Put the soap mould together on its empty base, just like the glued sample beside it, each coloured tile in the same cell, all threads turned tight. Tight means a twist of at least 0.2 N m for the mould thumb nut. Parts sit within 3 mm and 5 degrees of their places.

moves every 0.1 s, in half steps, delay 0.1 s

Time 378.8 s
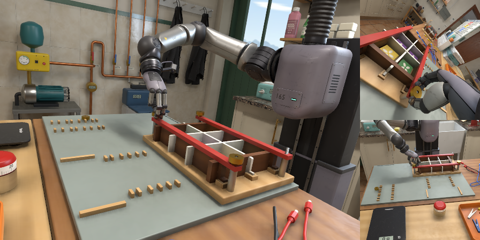C514 R486538420500600501542501409025t513522603i520560605m505558604r492537547e511475500

R502498496499374499500
R503498497499372499500
R504498499500370500500
R503498500500370500500t500498500r500499502
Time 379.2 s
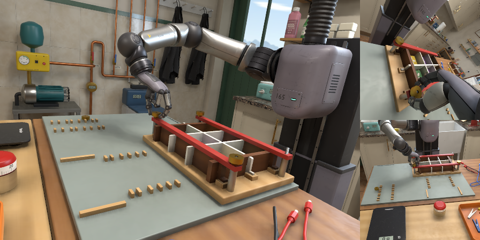C514 R486539420500600500593500464025t513521604i520559605m505559604r492537547e505478483

R503498500500372500500r500499503
R503498500500372500500r500499503
R503498500501372501500i500501500m500501500r500499503e510482440
R501498499501372501500t500499501m500501501r500499504e521456446
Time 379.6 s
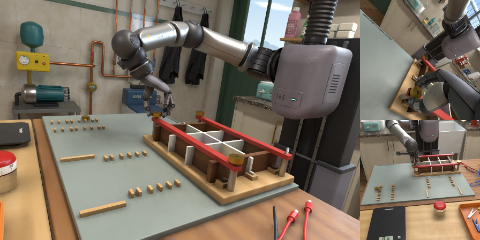C514 R486539420501600499591500542027t513519604i520559605m505559604r492535550e504479467

R501498499501372501500r500499504e529436455
R503496500501372501500
R504496502501372501500
R501498501500372500500r500500501
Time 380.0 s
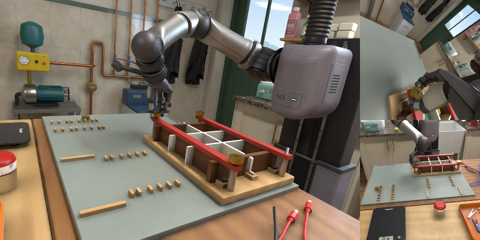C514 R486539419500600500533500595029t513518604i520560605m505560605r492534554e509470459

R501498501500372500500
R501498499501372499500
R504498499500372500500
R504498499500372500500
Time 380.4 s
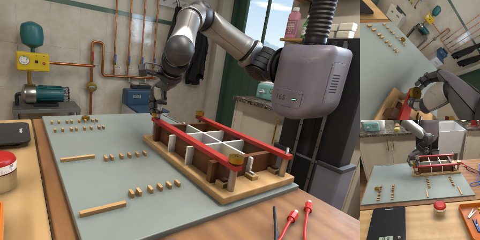C514 R486539420500600500454500589029t513518605i520560605m505560605r492534555e511463465

R503498500500372500500
R503498500500374500500
R501498499500374500500
R503498497500372500500
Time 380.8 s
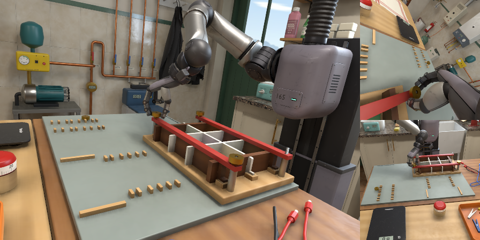C514 R486539420500600500404500529029t513518605i520560605m505560605r492534555e512461481

R503498500500372500500
R503498500500376500500
R503500500500382500500
R500498497499416501500
